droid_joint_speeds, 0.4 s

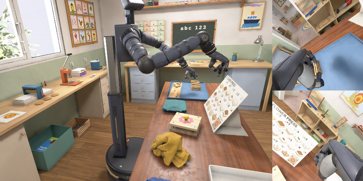R joints 37 59 -17 94 57 -78 12, 577 -447 375, 0 -1 -100, 100 0 0, 0, tips 21 44 80, 17 48 125, 6 43 74, -10 40 66, -22 39 60. L joints 64 50 -96 89 35 -41 65, 586 264 140, 0 0 -100, -100 6 0, 18, tips 17 -24 107, 17 -70 108, 6 -44 74, -9 -40 66, -21 -39 59. Torso joints 874. Base. Camera 223 -1395 629, -10 94 -34, 99 9 -5

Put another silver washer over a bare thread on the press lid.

[0.00, 0.00, 0.00, -0.01, 0.01, 0.01, -0.01, 1.00, 0.000, 0.000, 0.000, 0.000, 0.000, 0.000, 0.000, 0.000, 0.000, 0.000, 0.000, 0.000, 0.000, 0.000, 0.000, -0.25, 0.33, 0.09, 0.00, -0.19, 0.16, 0.18, 0.81, 0.000, 0.000, 0.000, 0.000, 0.000, 0.000, 0.000, 0.000, 0.000, 0.000, 0.000, 0.000, 0.000, 0.000, 0.000, 0.000, 0.000, 0.000, 0.000]
